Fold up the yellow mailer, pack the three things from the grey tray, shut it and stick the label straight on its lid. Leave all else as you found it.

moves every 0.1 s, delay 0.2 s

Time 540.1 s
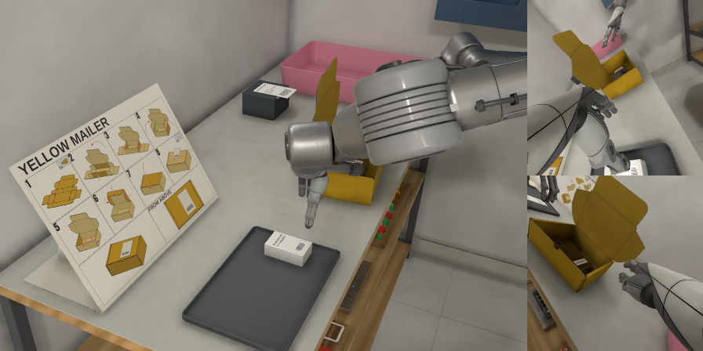C531 R599655595486599501401486505040t530604601i529655605m505666610r481657605e718608584 L528657481499600502478502402082t511498634i524400635m507400635r488399631e545558388

L479504475499519499500
L486503482500513499500
L494501491500506500500
L499500497
hold
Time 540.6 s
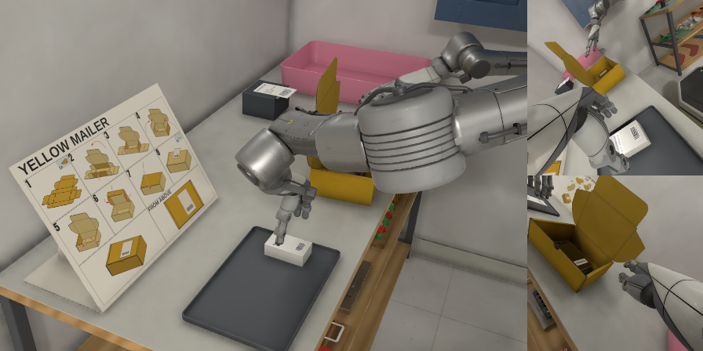C531 R599655595486599501401486505040t530604601i529655605m505666610r481657605e718608584 L521659472501600502457502410082t511498634i524400635m507400635r488399631e547565386

hold
hold
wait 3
L502499500
hold
hold
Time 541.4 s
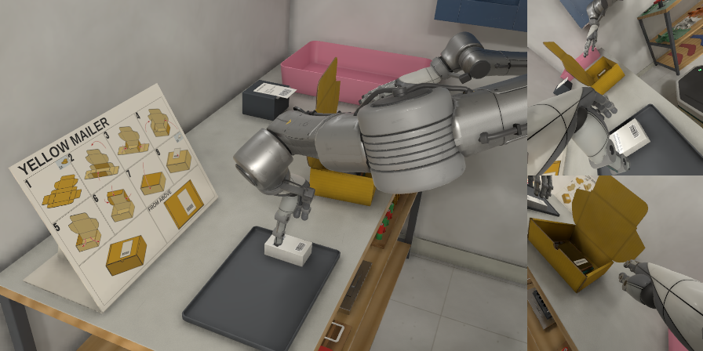C531 R599655595486599501401486505040t530604601i529655605m505666610r481657605e718608584 L521659472500600501457501410082t511498634i524400635m507400635r488399631e547565387

hold
L501508500t501497500i500503500m500503500r500503500
L502516501t501493500i500507500m500506500r500506500
L503519500t502491500i500509500m500509500r500509500
L501516500t501495500i500505500m500505500r500505500e501509509
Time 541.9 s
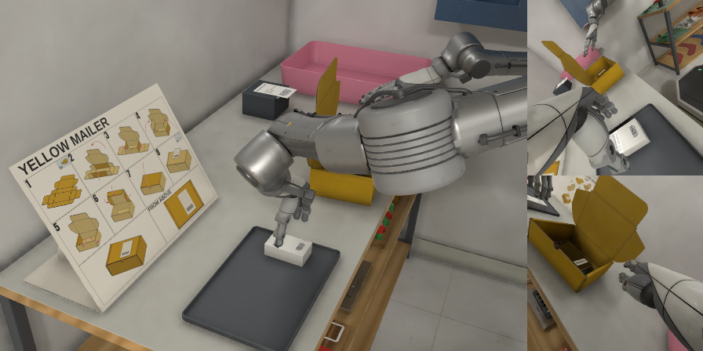C531 R599655595486599501401486505040t530604601i529655605m505666610r481657605e718608584 L521663473501600501457501410076t511495634i524403635m507403635r488402631e548568388

L501513499t501495500i500505500m500505500r500505500e501508508
L501511499t500496500i500503500m500501500r500504500
L501509499t501488500i500507500m500504500
L501507499t500499500i500501500m500501500
L501505499m500501500
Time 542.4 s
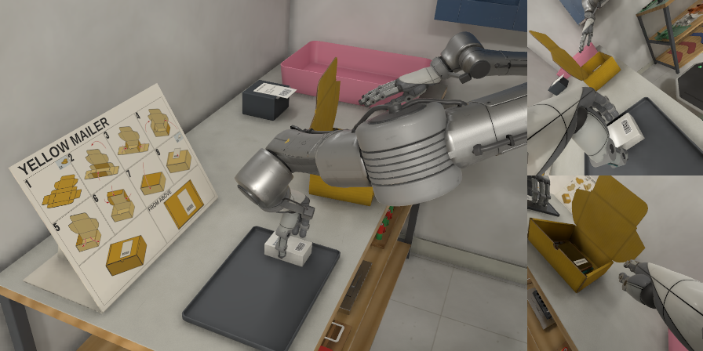C531 R599655595486599501401486505040t530604601i529655605m505666610r481657605e718608584 L521670473501600501457502410054t513483634i524414635m507411636r488411631e548573390

L501504499t499505500
hold
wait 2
Lt501496500i500503500m500504500r500504500
Lt501495500i500505500m500505500r500505500
Lt501495500m500505500r500505500
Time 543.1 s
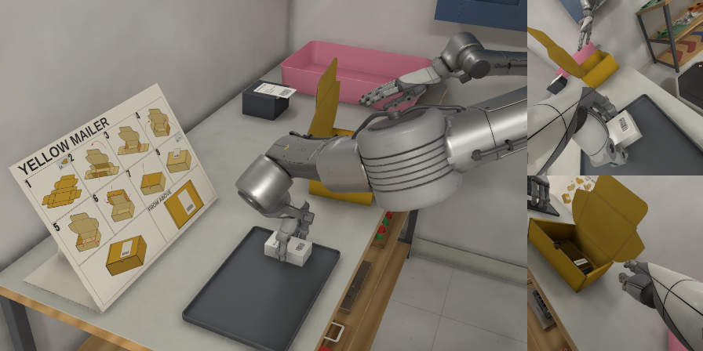C531 R599655595486599501401486505040t530604601i529655605m505666610r481657605e718608584 L521672473500600501457501410059t512487634i524412635m507411636r488411631e549574391

Lt501496500i500505500m500505500r500505500
Lt501496500i500505500m500505500r500505500
Lt500501500i500505500m500506500r500505500
Lt500497500i500501500m500501500r500505500
Lt501490499i500502499m500500499r500501500
